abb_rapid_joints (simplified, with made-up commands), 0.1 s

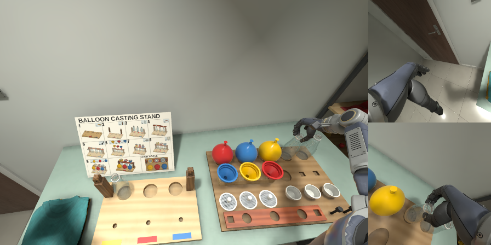R joints 70 62 -52 46 65 -62 -36, 526 -607 973, 0 0 -100, 100 -6 0, 24, tips 15 27 124, 23 66 125, 6 67 125, -10 40 62, -21 39 56. L joints 50 95 64 84 -54 -107 -68, 162 682 1245, 0 0 -100, -60 -80 0, 96, tips 15 12 123, 21 -106 124, 4 -106 125, -13 -107 122, -28 -104 102. Torso joints 681. Base. Camera 114 -11 1546, 71 -9 -70, -13 -99 0
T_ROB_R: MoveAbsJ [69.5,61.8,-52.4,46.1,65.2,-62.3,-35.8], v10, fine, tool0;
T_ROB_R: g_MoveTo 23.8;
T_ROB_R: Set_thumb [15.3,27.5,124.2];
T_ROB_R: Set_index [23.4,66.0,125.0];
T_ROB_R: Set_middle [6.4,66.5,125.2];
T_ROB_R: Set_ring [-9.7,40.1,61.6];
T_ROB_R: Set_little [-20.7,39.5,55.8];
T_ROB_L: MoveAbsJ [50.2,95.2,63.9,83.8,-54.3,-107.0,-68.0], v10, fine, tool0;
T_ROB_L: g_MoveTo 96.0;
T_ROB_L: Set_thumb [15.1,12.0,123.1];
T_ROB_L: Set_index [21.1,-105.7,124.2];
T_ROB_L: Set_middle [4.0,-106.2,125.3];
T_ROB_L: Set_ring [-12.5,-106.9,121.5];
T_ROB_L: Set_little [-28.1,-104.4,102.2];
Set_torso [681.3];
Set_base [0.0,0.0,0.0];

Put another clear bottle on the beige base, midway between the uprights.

T_ROB_R: MoveAbsJ [70.5,64.7,-53.3,48.7,66.4,-65.4,-33.2], v200, fine, tool0;
T_ROB_R: g_MoveTo 8.8;
T_ROB_R: Set_thumb [16.2,39.8,121.2];
T_ROB_R: Set_index [22.6,61.0,123.7];
T_ROB_R: Set_middle [6.2,59.9,122.9];
T_ROB_R: Set_ring [-9.7,40.1,58.6];
T_ROB_R: Set_little [-20.7,39.4,53.8];
T_ROB_L: MoveAbsJ [50.2,95.1,64.0,83.9,-54.2,-106.9,-68.1], v10, fine, tool0;
Set_torso [682.1];
